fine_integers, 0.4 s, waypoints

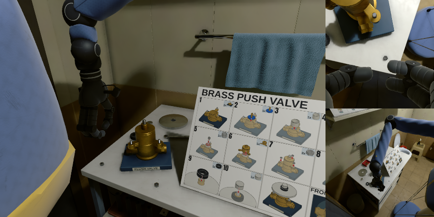R 548 145 923, -1 -2 -100, -100 -9 1, 21, tips 0 -23 159, 15 21 161, -15 21 160. Camera 69 -281 1276, 84 36 -42, 37 -93 -4
54778,14482,92270,23077,-21036,69,2108,0,-2262,15880,1517,2105,16061,-1517,2087,15987

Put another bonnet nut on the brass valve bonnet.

52833,15364,86612,28924,-12048,-12,2110,0,-2300,15880,1517,2116,16053,-1517,2104,15985
